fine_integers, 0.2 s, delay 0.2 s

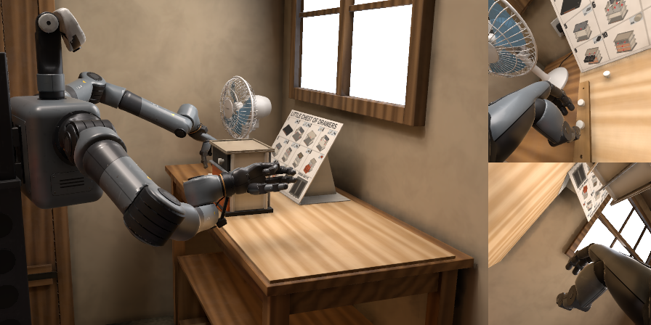R 518 -357 935, 52 -84 12, 83 53 15, 50, tips 17 14 124, 27 80 125, 6 80 125, -13 40 67. L 719 353 825, 0 0 -100, -97 -24 0, 32, tips 17 -22 123, 26 -71 124, 6 -71 125, -13 -40 66. Base. Camera -305 -1362 1262, 55 80 -21, 82 -57 1
51794,-35692,93511,8203,12419,-7081,4978,1699,1365,12363,2654,7983,12489,560,8002,12457,-1309,4018,6697,71918,35254,82544,24717,-19369,-5,3249,1688,-2216,12326,2572,-7095,12442,560,-7135,12462,-1314,-4049,6625,0,0,0

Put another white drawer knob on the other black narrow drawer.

51814,-35697,93500,8202,12417,-7081,5000,1709,1356,12362,2661,7953,12489,560,8041,12457,-1311,4017,6707,71861,35267,80600,24722,-19378,-11,3253,1698,-2215,12326,2578,-7151,12438,560,-7161,12439,-1316,-4049,6634,1,5,0
